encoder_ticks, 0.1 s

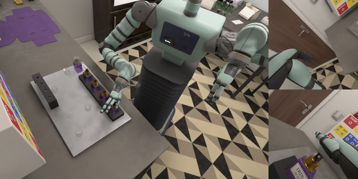R joints 32 33 -41 120 14 -88 84, 520 -115 75, 46 2 -89, 89 4 46, 25, tips 46 87 63, 22 120 81, 4 129 86. L joints 99 90 -53 132 123 -106 101, 414 229 354, 0 0 -100, -100 0 0, 81, tips 13 10 103, 18 -89 104, 3 -90 105. Torso joints 228. Base. Camera 905 119 784, -60 -22 -77, -49 86 14
2412,2426,1584,3415,2212,1047,3004,25,46,87,63,22,120,81,4,129,86,3171,3074,1448,3545,3447,843,3195,81,13,10,103,18,-89,104,3,-90,105,228,0,0,2048

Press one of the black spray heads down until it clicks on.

2414,2400,1570,3392,2174,1048,3016,25,46,87,63,22,120,81,4,128,85,3171,3074,1448,3546,3447,844,3196,81,13,10,103,18,-89,104,3,-90,105,228,0,0,2048
